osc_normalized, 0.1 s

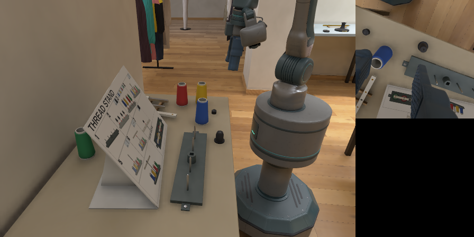R 326 318 281, 9 1 -100, -8 100 0, 55. Base. Camera 392 1134 558, 13 -85 -51, -99 -14 -2

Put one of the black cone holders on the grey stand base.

[-0.006, 0.030, -0.135, 0.008, -0.073, 0.062, -0.22, 0.000, 0.000, 0.000]
